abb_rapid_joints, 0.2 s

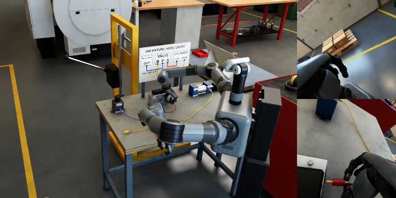R joints 70 83 -80 77 -83 100 -8, 502 -431 31, 22 6 -97, -93 -28 -22, 0, tips 17 35 107, 25 53 108, 6 45 63, -14 43 56. L joints 99 73 -101 116 -63 103 27, 353 199 99, 3 1 -100, 87 -49 2, 13, tips 17 -26 108, 26 -67 109, 6 -43 75, -13 -40 67. Torso joints 596. Base. Camera 55 1385 1070, 28 -83 -48, -94 -33 3
T_ROB_R: MoveAbsJ [69.5,82.8,-80.3,77.3,-83.0,100.1,-8.4], vmax, fine, tool0;
T_ROB_R: g_MoveTo 0.0;
T_ROB_R: Set_thumb [16.6,35.1,107.1];
T_ROB_R: Set_index [24.5,53.3,108.5];
T_ROB_R: Set_middle [5.6,44.9,63.3];
T_ROB_R: Set_ring [-13.5,42.7,56.3];
T_ROB_L: MoveAbsJ [99.2,73.3,-101.3,115.7,-62.8,102.5,27.1], vmax, fine, tool0;
T_ROB_L: g_MoveTo 12.6;
T_ROB_L: Set_thumb [17.2,-26.0,107.6];
T_ROB_L: Set_index [25.8,-66.7,108.7];
T_ROB_L: Set_middle [5.6,-43.5,74.7];
T_ROB_L: Set_ring [-13.1,-40.4,66.6];
Set_torso [596.5];
Set_base [0.0,0.0,0.0];

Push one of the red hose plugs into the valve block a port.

T_ROB_R: MoveAbsJ [69.7,81.7,-80.3,74.4,-83.3,100.3,-9.6], vmax, fine, tool0;
T_ROB_R: Set_thumb [18.7,41.9,104.1];
T_ROB_R: Set_index [24.6,47.7,105.4];
T_ROB_R: Set_middle [5.6,45.0,63.2];
T_ROB_R: Set_ring [-13.4,42.8,56.2];
T_ROB_L: g_MoveTo 12.7;
T_ROB_L: Set_thumb [17.3,-25.8,107.6];
T_ROB_L: Set_index [26.3,-66.7,108.7];
T_ROB_L: Set_middle [5.6,-44.3,73.9];
T_ROB_L: Set_ring [-13.3,-41.2,66.4];
Set_base [-0.1,0.0,0.0];
